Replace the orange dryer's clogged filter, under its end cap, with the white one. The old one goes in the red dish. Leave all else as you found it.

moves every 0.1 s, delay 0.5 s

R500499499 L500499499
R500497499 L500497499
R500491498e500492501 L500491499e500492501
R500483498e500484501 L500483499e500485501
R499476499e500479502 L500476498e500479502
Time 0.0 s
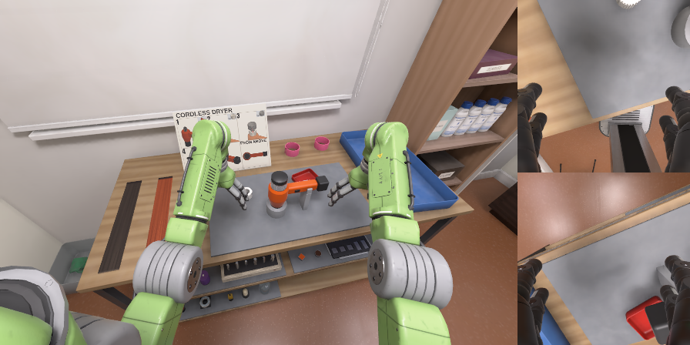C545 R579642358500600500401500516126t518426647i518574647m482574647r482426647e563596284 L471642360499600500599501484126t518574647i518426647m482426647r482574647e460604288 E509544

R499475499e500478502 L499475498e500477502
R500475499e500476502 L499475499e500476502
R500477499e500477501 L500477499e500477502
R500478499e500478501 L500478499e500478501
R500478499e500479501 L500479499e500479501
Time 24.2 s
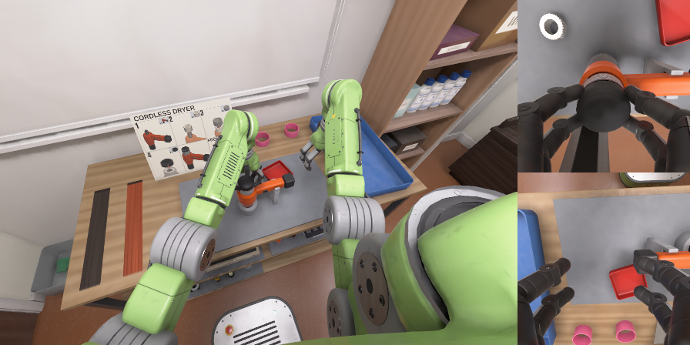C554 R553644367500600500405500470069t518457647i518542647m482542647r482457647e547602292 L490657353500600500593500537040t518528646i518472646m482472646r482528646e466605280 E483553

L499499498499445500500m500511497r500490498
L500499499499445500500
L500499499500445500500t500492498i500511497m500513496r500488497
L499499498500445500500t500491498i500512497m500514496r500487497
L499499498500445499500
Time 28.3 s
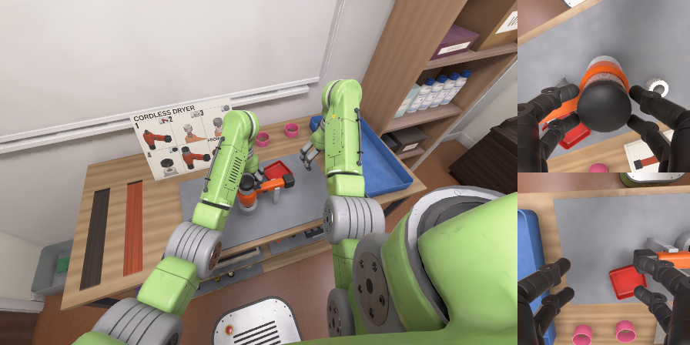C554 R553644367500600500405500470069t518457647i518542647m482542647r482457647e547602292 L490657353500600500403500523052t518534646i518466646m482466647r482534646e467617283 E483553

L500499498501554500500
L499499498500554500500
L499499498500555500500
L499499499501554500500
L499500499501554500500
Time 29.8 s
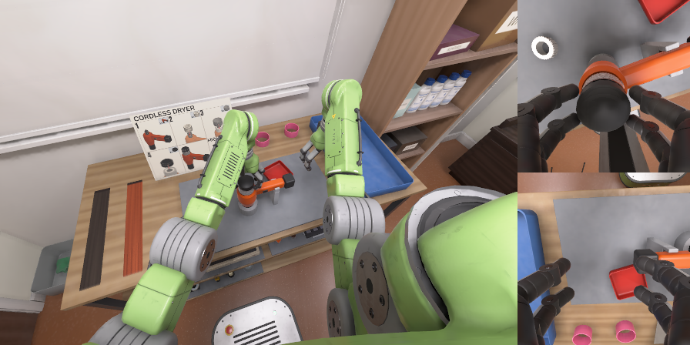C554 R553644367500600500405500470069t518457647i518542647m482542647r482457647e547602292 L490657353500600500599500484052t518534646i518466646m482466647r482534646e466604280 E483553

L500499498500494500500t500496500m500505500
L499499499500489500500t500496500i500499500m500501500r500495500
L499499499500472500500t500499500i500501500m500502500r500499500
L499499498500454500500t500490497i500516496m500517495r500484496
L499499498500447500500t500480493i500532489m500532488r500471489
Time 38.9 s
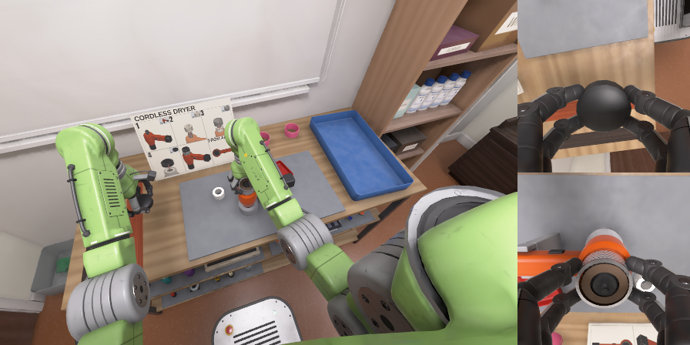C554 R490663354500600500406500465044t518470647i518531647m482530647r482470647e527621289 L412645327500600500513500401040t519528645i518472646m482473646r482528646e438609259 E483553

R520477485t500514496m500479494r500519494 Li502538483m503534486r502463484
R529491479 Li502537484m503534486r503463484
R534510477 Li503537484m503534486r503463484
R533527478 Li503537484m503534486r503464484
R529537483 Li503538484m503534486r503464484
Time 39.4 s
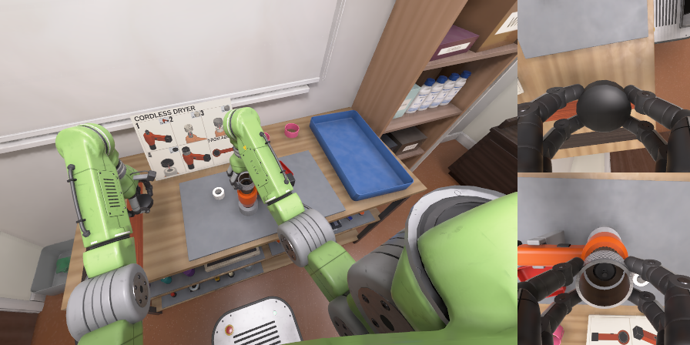C554 R491653354500600501407500464041t519472646i518529647m482529646r482473646e527616289 L412645327500600500513500401040t519528645i518472646m482473646r482528646e438609259 E483553

R525543487 Li503538483m503534486r503463484
R521545490e511522481 Li503537484m503534486r503463484
R518545491 Li503537484m503534486r503463484
R517546492 Li503537484m503534486r503463484
R515545494 Li503538483m503534486r503464484
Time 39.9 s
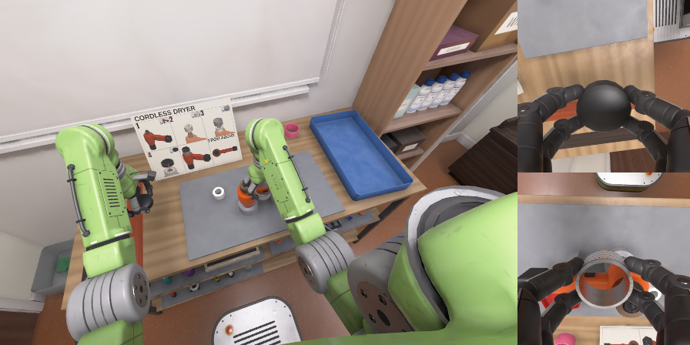C554 R506657344500600501407500464041t519472646i518529647m482528646r482473646e535618278 L412645327500600500513500401040t519528645i518472646m482473646r482528646e438609260 E483553

R512543495 Li503538483m503534486r503464484
R508538496 Li503537483m503534486r503463484
R504528498 Li503537483m503534486r503463484
R501520499 Li503537483m503534486r503463484
R500514499 Li503537483m503534486r503463484
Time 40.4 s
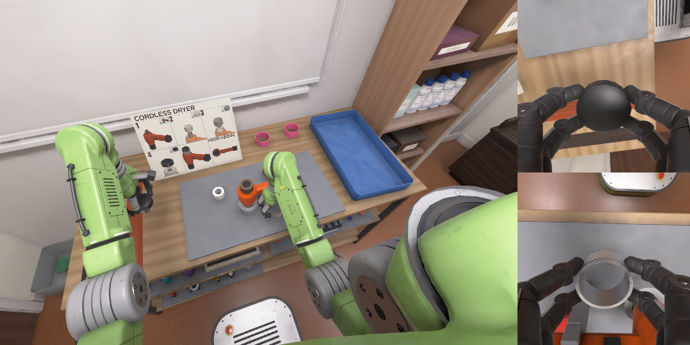C554 R517682339500600500407500464041t519472646i518529647m482528646r482473646e541630267 L412645327500600500513500401040t519527645i518472646m482473646r482528646e438609259 E483553

R501509499 Li503537483m503534486r503463484
Li503537483m503534486r503463484
Li503537483m503534486r503463484
R500499499 Li503537483m503534486r503463484
Li503537483m503534486r503463484
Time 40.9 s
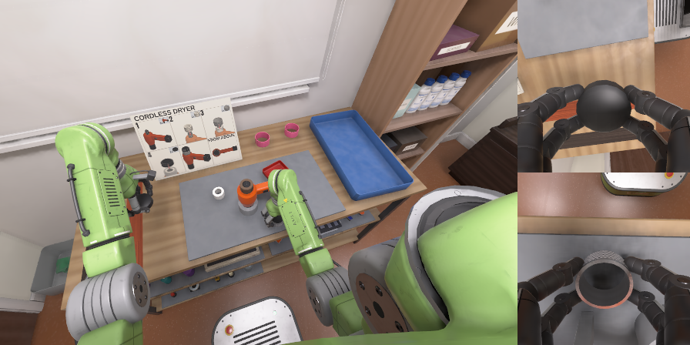C554 R519699338500600500407500464041t519472646i518529647m482528646r482473646e542637264 L412645327500600500513500401040t519528645i518472646m482473646r482528646e438609259 E483553

Li503537483m503534486r503463484
Rt499510497i501484496m501484496r501514496 Li503537483m503534486r503463484
R500500499500501500500t500503499i500494499m500495499r500505499 Li503537483m503534486r503463484
R501500499500502500500t500499500i500501500m500501500r500499500 Li503537483m503534486r503463484
R501499499500502500500t500499500r500499500 Li503537483m503534486r503463484
R500500499500503500500t500499500i500502500m500502500r500499500 Li503537483m503534486r503463484
R500500499500503500500t500498500i500502500m500502500r500498500 Li503537483m503534486r503463484
R500499499500503500500t500495500i500506500m500506500r500494500 Li503538483m503534486r503463484
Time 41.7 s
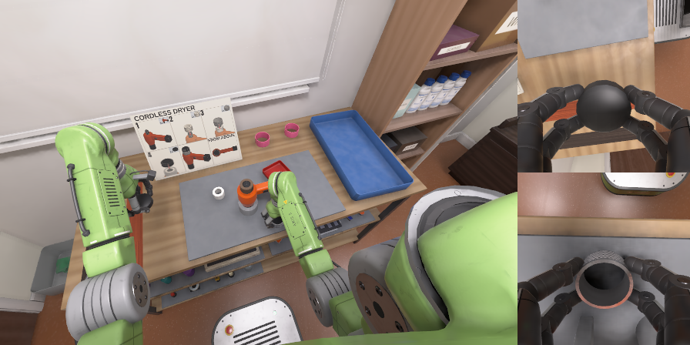C554 R519700338500600500407500464041t519472646i518529647m482529646r482473646e543637264 L412645327500600500513500401040t519528645i518472646m482473646r482528646e438609259 E483553

R500495499t500491500i500508500m500507500r500491500 Li503538483m503534486r503463484
R500490500t500494500i500505500r500493500 Li503538483m503534486r503463484
R500481499 Li503537483m503534486r503463484
R499473499t499500500r500499500 Li503538483m503534486r503463484
R494464498 Li503538483m503534486r503463484
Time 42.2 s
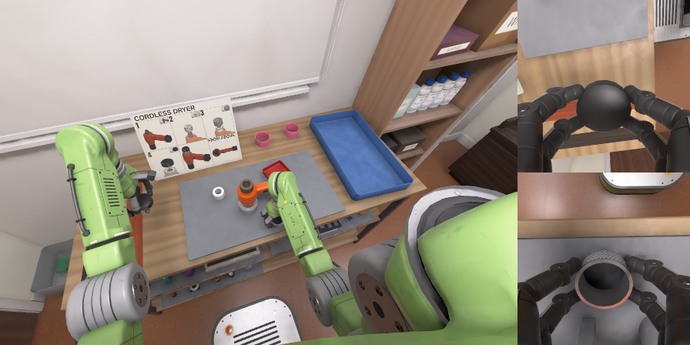C554 R519700338500600500405500469046t519469647i518532647m482531647r482470646e542638264 L412645327500600500513500401040t519528645i518472646m482473646r482528646e438609259 E483553

R487458497 Li503538483m503534486r503463484
R478456497 Li503538483m503534486r503463484
R472457498 Li503538483m503534486r503463484
R469459501 Li503538483m503534486r503463484
R467460505 Li503538483m503534486r503463484
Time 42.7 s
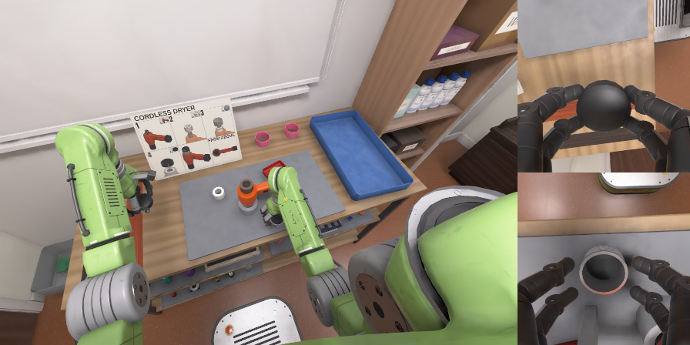C554 R519694338500600500405500470060t519462647i518538647m482538647r482462646e542636264 L412645327500600500513500401040t519528645i518472646m482473646r482528646e438609259 E483553

R467462511e482471525 Li503538483m503534486r503463484e500501501
R469465518 Li503538483m503534486r503463484
R475473525 Li503538483m503534486r503463484
R482481529 Li503538483m503534486r503463484
R489486525 Li503538483m503534486r503463484
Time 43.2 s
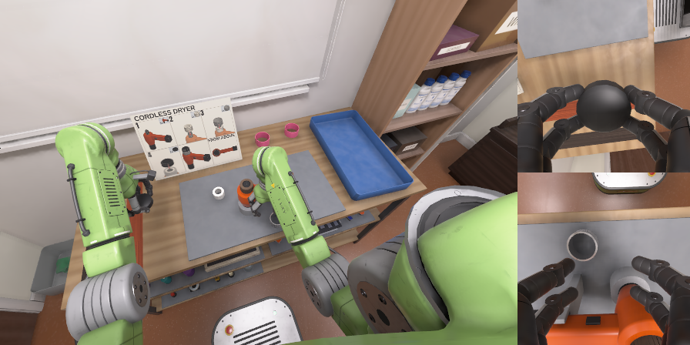C554 R509672338500600501405501470060t518462647i518538647m482538647r482462646e539627270 L412645327500600500513500401040t519528645i518472646m482473646r482528646e438609260 E483553

R495492518 Li503538483m503534486r503463484
R499496508 Li503538483m503534486r503463484
R501498501 Li503538483m503534486r503463484
Li503538483m503534486r503463484
Li503538483m503534486r503463484
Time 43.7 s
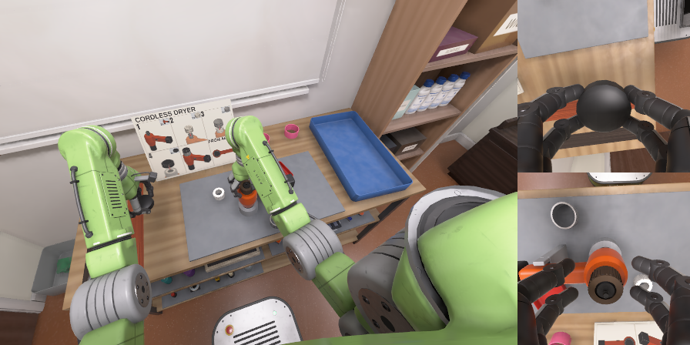C554 R492655349501600500405501470060t518462647i518538647m482538647r482462646e529616285 L412647327500600500513500401040t519528645i518472646m482473646r482528646e438611259 E483553

Rt500503500i500497500m500497500r500503500 Li503538483m503534486r503463484
R500503500t500505500i500495500m500495500r500505500 Li503538483m503534486r503463484
R500507499t500505500i500495500m500495500 Li503538483m503534486r503463484
R501513498t500504500i500495500m500495500r500505500 Li503538483m503534486r503463484
R501516499t500504499i500494499m500495499r500505499 Li503538483m503534486r503463484
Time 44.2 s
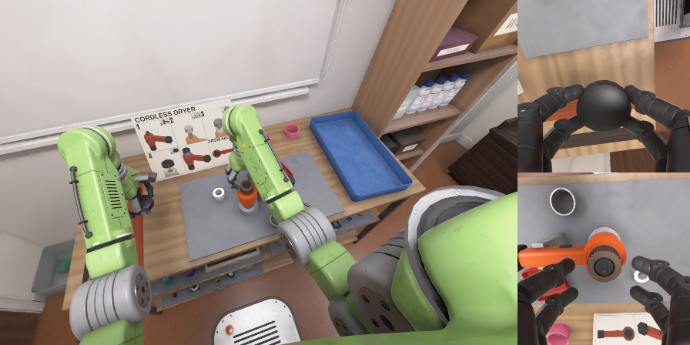C554 R490653354500600500405500470060t518462647i518538647m482538647r482462646e526614290 L412647327500600500513500401040t519528645i518472646m482473646r482528646e438611259 E483553

R501516499t500502500i500498500m500498500r500502500 Li503538483m503534486r503463484
R501514499t500504499i500494499m500494499r500505499 Li503538483m503534486r503463484
R501510499t500499500i500501500m500501500r500500501 Li503538483m503534486r503463484
R501506499 Li503538483m503534486r503463484
Rt500498501 Li503538483m503534486r503463484
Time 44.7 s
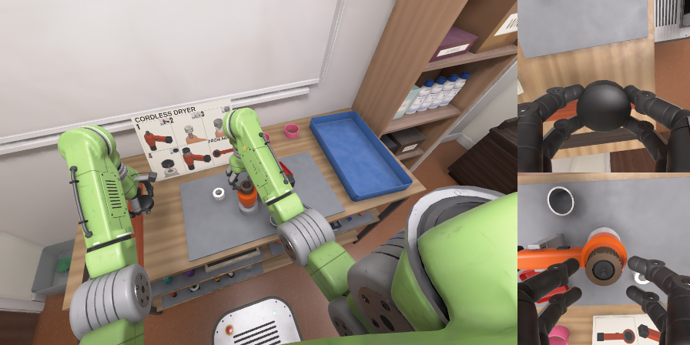C554 R490657354500600500405500470049t518468647i518533647m482533647r482467646e527616289 L412647327500600500513500401040t519528645i518472646m482473646r482528646e438611259 E483553

Rr500499500 Li503538483m503534486r503463484
Li503538483m503534486r503463484
Li503538483m504534486r503463484
Rt500503500i500498501m500498501r500503500 Li503538483m504534487r503463484
R500499499500499500500t500505500i500496501m500496501r500505500 Li503538483m504534487r503463484
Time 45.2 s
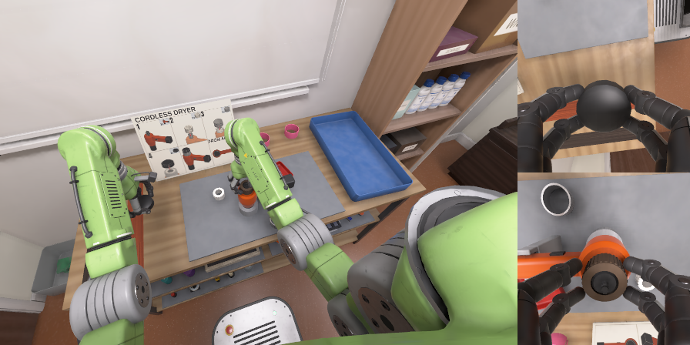C554 R490663354500600500405500470044t518470646i518530646m482530646r482470647e527621289 L412647327500600500513500401040t519528645i518472646m482473646r482528646e438611259 E483553

R500499499500498500500t500505500i500495500r500505500 Li503538483m504534486r503463484
R501500499500497500500t500505500i500494500m500495500r500505500 Lt499475491i503538483m504534486r503463484
R501500499500497500500t500505500i500494500m500494500r500505500 Li503538483m504534486r503463484
R501499499500497500500t500505500i500494500m500494500r500505500 Li503538483m504534486r503463484
R501498499501497500500t500503499i500496499m500496499r500503499 Li503538483m504534486r503463484
R501491499t500508497i500488496m500489496r500511496 Li503538483m504534486r504463484
R500482499t500513495i500481493m500481493r500518493 Li503538483m504534486r504463484
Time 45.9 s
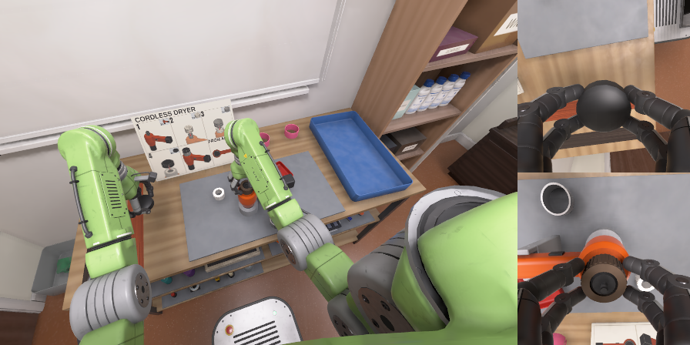C554 R490664354500600500405500469038t518473647i518528647m482528647r482473647e527621289 L412647327500600500513500401040t519527645i518472646m482473646r482528646e438611259 E483553

R500476499t500514495i500479492m500479493r500520493 Li503538483m504534486r504463484
R502474501499498500500m500480493 Li504538483m504534486r504463484
R510476512499494500500 Li504538483m504534486r504463484
R519482525500491500500 Li504538483m504534486r504463484
R524497533500489500500e504486522 Li504538483m504534486r504463484
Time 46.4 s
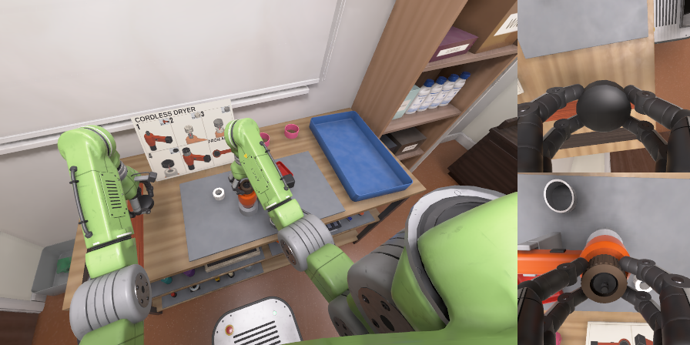C554 R490663354500600501407501464032t518476647i518524647m482525647r482476647e527620288 L412647327500600500513500401040t519527645i518472646m482473646r482528646e438611259 E483553

R526513535500488500500e505494522 Li504538483m504534486r504463484
R525524534501487500500 Li504538483m504534486r504463484
R524530530501487500500 Li504538483m504534486r504463484
R523533528501488500500 Li504538483m504534486r504463484
R523535526502488500500 Li504538483m504534486r504463484
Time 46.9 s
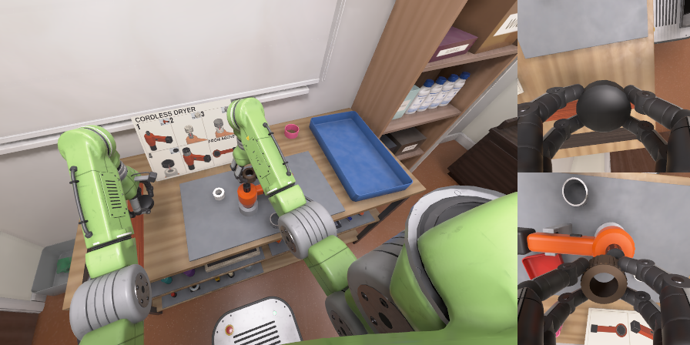C554 R494650360500600500410500456029t519478646i518523646m482523646r482477646e527611294 L412647327500600500513500401040t519527645i518472646m482473646r482528646e438611260 E483553

R523536525502488500500 Li504538483m504534486r504463484
R523536524501488500500 Li504538483m504534486r504463484
R522535523501488501500 Li504538483m504534486r504463484
R521534522502488501500 Li504538483m504534486r504463484
R519529518502490500500 Li504538483m504534486r504463484
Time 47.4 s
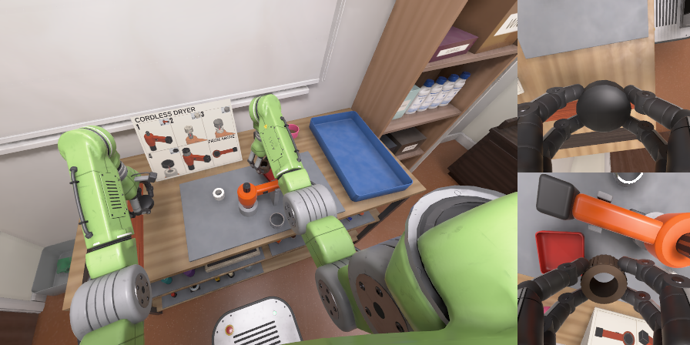C554 R507663377500600499423500437029t519478646i518523646m482523646r482477646e530612305 L412647327500600500513500401040t519527645i518472646m482473646r482528646e438611259 E483553

R515522513502492500500 Li504538483m504534486r504463484
R509514508502495500500 Li504538483m504534486r504463484
R505507503 Li504538483m504534486r504463484
R502502500501499500500 Li504538483m504534486r504463484
Li504538483m504534486r504463484
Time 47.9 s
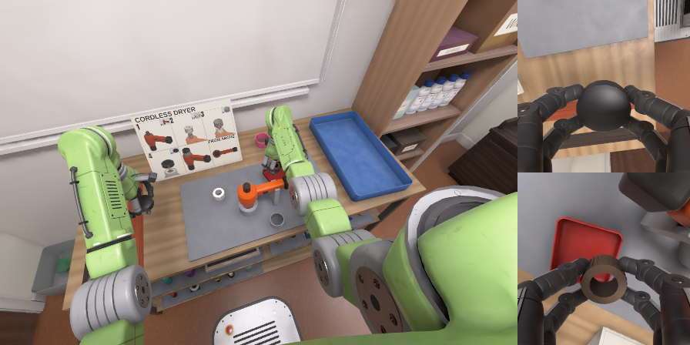C554 R518681390500600499437499422029t519478646i518523646m482523646r482477646e534614316 L412647327500600500513500401040t519527645i518472646m482473646r482528646e438611259 E483553

Li504538483m504534486r504463484
Li504538483m504534486r504463484
Li504538483m504534486r504463484
R500499499 Li504538483m504534486r504463484
R500501499 Li504538483m504534486r504463484
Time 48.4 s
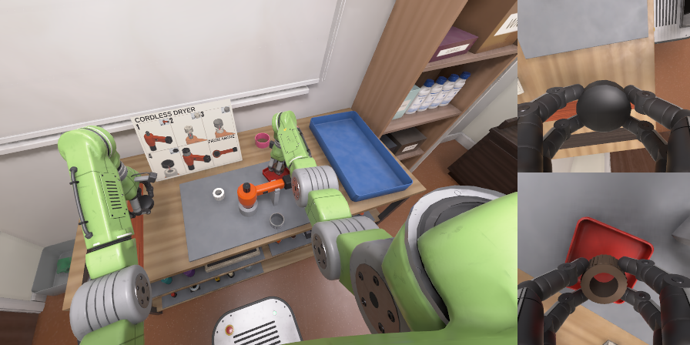C554 R524690396500600500446500416029t519478646i518523646m482523646r482477646e535613320 L412647326500600500513500401040t519527645i518472646m482473646r482528646e438611259 E483553

R500504499 Li504538483m504534486r504463484
R499509498 Li504538483m504534486r504463484
R499512499 Li504538483m504534486r504463484
R499514498 Li504538483m504534486r504463484
R500514499 Li504538483m504534486r504463484
R500512499 Li504538483m504534486r504463484
R501507499 Li504538483m504534486r504463484
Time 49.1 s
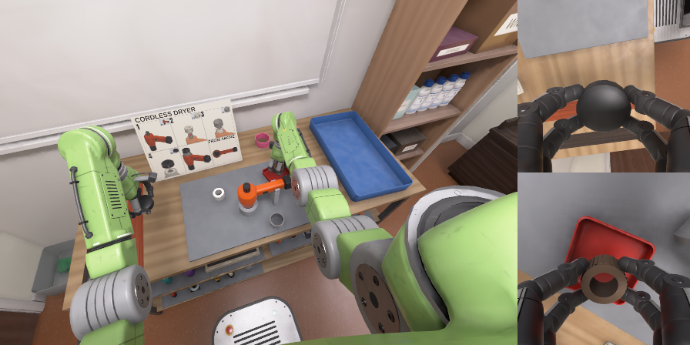C554 R524691396500600500446500416029t519478646i518523646m482523646r482477646e535613320 L412647326500600500513500401040t519527645i518472646m482473646r482528646e438611259 E483553

R500505498 Li504538483m504534486r504463484
R500502498 Li504538483m504534486r504463484
Li504538483m504534486r504463484
Li504538483m504534486r504463484
Li504538483m504534486r504463484
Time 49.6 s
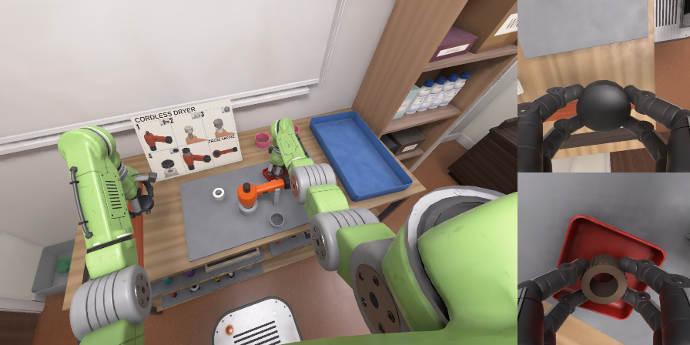C554 R523699396500600500447500416029t519478646i518523646m482523646r482477646e535614322 L412647326500600500513500401040t519527645i518472646m482473646r482528646e438611259 E483553

Li504538483m504534486r504463484
Li504538483m504534486r504463484
Li504538483m504534486r504463484
Li504538483m504534486r504463484
R500499498 Li504538483m504534486r504463484
Li504538483m504534486r504463484
Li504538483m504534486r504463484
Li504538483m504534486r504463484
Li504538483m504534486r504463484
Rt500510497i501485496m501486496r501515496 Li504538483m504534486r504463484
R500498498500501500500t500503499i500495499m500495499r500505499 Li504538483m504534486r504463484
R500499498500502500500t500499500i500501500m500501500r500499500 Li504538483m504534486r504463484
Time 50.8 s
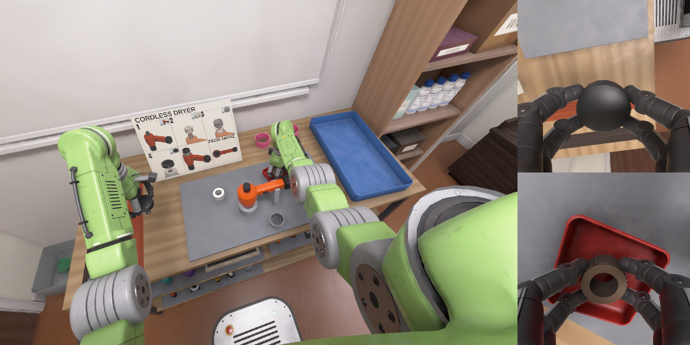C554 R523701396500600500446500416029t519478646i518523646m482523646r482477646e535614323 L412647326500600500513500401040t519527645i518472646m482473646r482528646e438611259 E483553

R500499498500503500500t500499500i500501500m500501500r500499500 Li504538483m504534486r504463484
R500499498500503500500t500498500i500501500m500501500r500499500 Li504538483m504534486r504463484
R501499498500503500500t500498500i500502500m500502500r500498500 Li504538483m504534486r504463484
R501498499500503500500t500494500i500506500m500505500r500494500 Li504538483m504534486r504463484
R500495499t500489500i500513500m500512500r500487500 Li504538483m504534486r504463484
R500489498t500489500r500489500 Li504538483m504534486r504463484
R500481497 Li504538483m504534486r504463484
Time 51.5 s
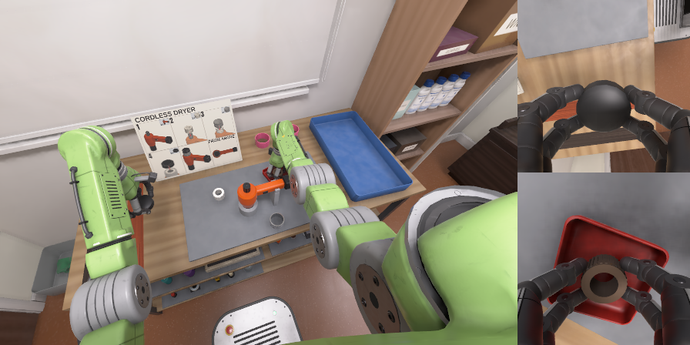C554 R523701396500600500444500417033t519476646i518525647m482525647r482475646e534614323 L412647326500600500513500401040t519527645i518472646m482473646r482528646e438611259 E483553

R498474498501501500500i500503500 Li504538483m504534486r504463484
R487470495500505500500 Li504538483m504534486r504463484
R475470491500509500500 Li504538483m504534486r504463484
R463477487500511500500 Li504538483m505534486r504463484
R455485485499512500500 Li504538483m505534486r504463484
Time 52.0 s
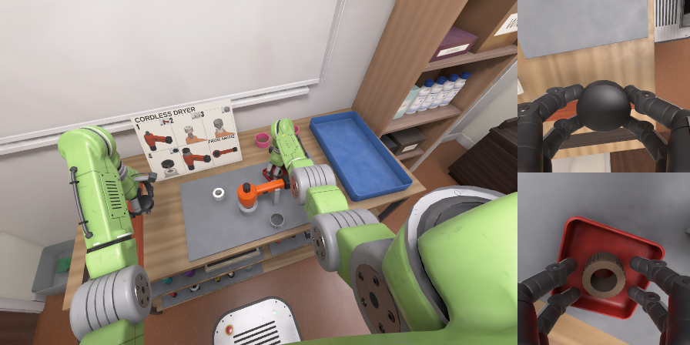C554 R523698395500600500441500419057t519464646i518537647m482536647r482464646e535614322 L412647326500600500513500401040t519527645i518472646m482473646r482528646e438611259 E483553

R451491485499512500500 Li504538483m505534486r504463484
R451495485499512500500 Li504538483m505534486r504463484
R452498484500512500500 Li504538483m505534486r504463484
R452499484500512501500 Li504538483m505534486r504463484
R453502482500512501500 Li504538483m505534486r504463484
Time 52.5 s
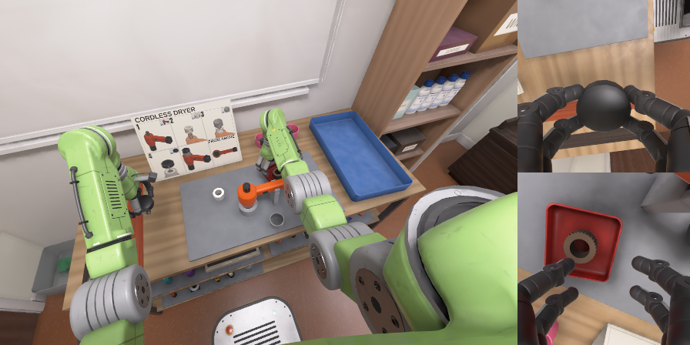C554 R511684392500600501430501428060t519462646i518538647m482538647r482462646e531615317 L412647327500600500513500401040t519527645i518472646m482473646r482528646e438611259 E483553

R454505480500512501500 Li504538483m505534486r504463484
R457509477500511501500 Li504538483m505534486r504463484
R461512475500511501500 Li504538483m505534486r504463484
R466514475500511500500 Li504538483m505534486r505463484
R472511479500509500500 Li504538483m505534486r505463484
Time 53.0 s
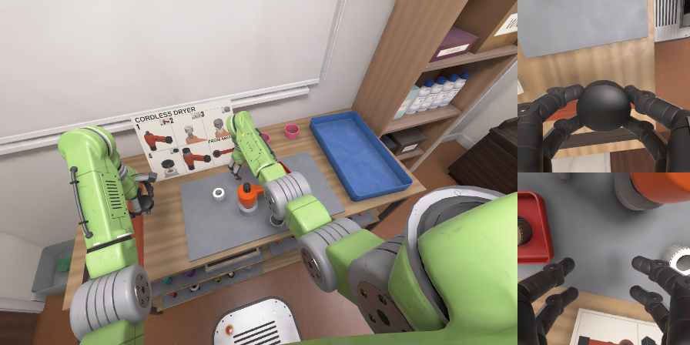C554 R487682385501600501417501444060t519462646i518538647m482538647r482462646e519614314 L412647326500600500513500401040t519527645i518472646m482473646r482528646e438611259 E483553

R481508484500506501500 Li504538483m505534486r505463484
R489505489500504501500 Li504538483m505534486r505463484
R496502494 Li504538483m505534486r505463484
R500500498 Li505538483m505534486r505463484
Li505538483m505534486r505463484
